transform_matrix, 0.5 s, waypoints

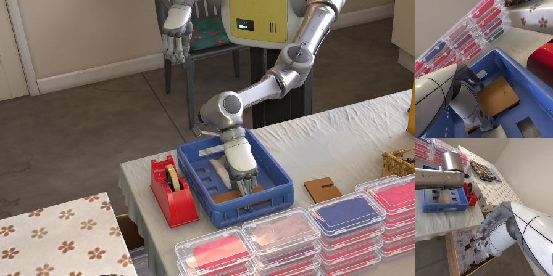R 581 -59 241, 0 0 -100, 100 0 0, 17, tips 16 34 134, 25 67 135, 6 67 136, -11 68 132. L 893 246 28, 0 1 -100, -70 -72 -1, 51, tips 11 -4 134, 16 -93 136, 7 -48 70, -11 -46 62. Camera 2055 782 1030, -74 -39 -54, -43 90 -7
right matrix: 0.003 1.000 0.004 0.581 1.000 -0.003 -0.001 -0.059 -0.001 0.004 -1.000 0.241; gripper: 0.017; thumb: 0.016 0.034 0.134; index: 0.025 0.067 0.135; middle: 0.006 0.067 0.136; ring: -0.011 0.068 0.132
left matrix: 0.717 -0.698 0.004 0.893 -0.698 -0.716 0.009 0.246 -0.003 -0.010 -1.000 0.028; gripper: 0.051; thumb: 0.011 -0.004 0.134; index: 0.016 -0.093 0.136; middle: 0.007 -0.048 0.070; ring: -0.011 -0.046 0.062

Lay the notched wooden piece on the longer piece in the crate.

left matrix: 0.716 -0.698 0.004 0.893 -0.698 -0.716 0.009 0.247 -0.003 -0.010 -1.000 0.089; gripper: 0.057; thumb: 0.011 -0.001 0.134; index: 0.016 -0.101 0.136; middle: 0.007 -0.047 0.076; ring: -0.011 -0.045 0.067
